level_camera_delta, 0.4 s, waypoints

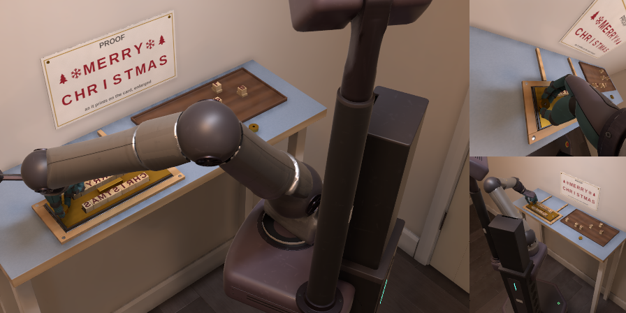R -353 980 941, -1 100 -1, -6 1 100, 17, tips 14 30 124, 24 62 125, 6 61 125, -10 43 56, -22 42 51. Base. Camera 1013, 1 66 75, 100 -2 0

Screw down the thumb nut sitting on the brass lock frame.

R500500500501590499486t504515495i498492498m500495498r500500500l501499501 B500501500
